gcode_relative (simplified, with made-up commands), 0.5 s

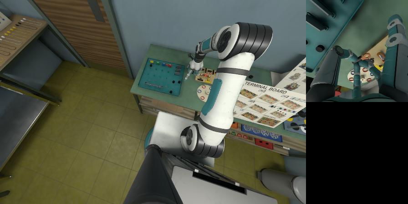R 635 25 74, 1 -11 -99, -19 -98 11, 9, tips 0 -11 133, 102 -33 138, 7 11 133, -8 11 133, -107 -35 135. Base. Camera -3 203 818, 35 10 -93, 28 -96 0

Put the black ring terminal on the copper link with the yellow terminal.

G91 G1 X13.4 Y-83.6 Z-18.3 A-2.9 B1.5 C10.2 S0.0
